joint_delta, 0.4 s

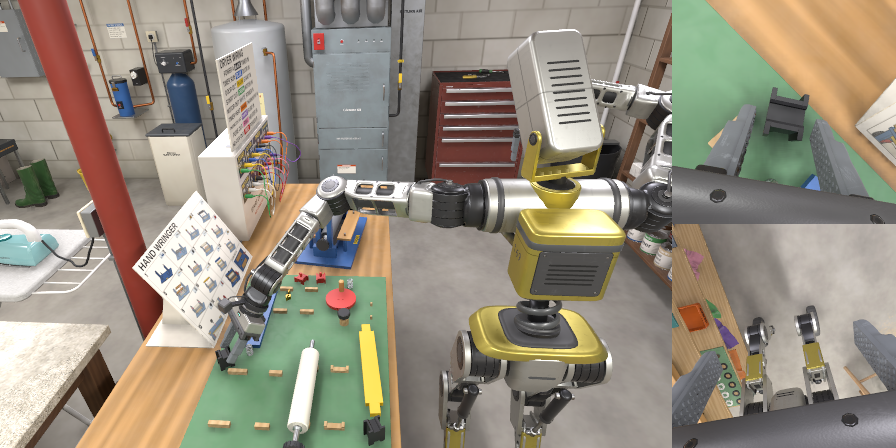R joints 123 27 -94 96 -60 97 -110, 395 -80 361, 0 0 -100, 0 -100 0, 110. L joints 79 64 125 83 117 34 -41, -125 747 51, -34 48 -81, 82 57 -1, 47. Torso joints 422. Base. Camera -823 382 833, 86 10 -50, 10 -99 -4

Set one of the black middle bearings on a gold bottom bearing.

L500500500500500500500470 B500500500
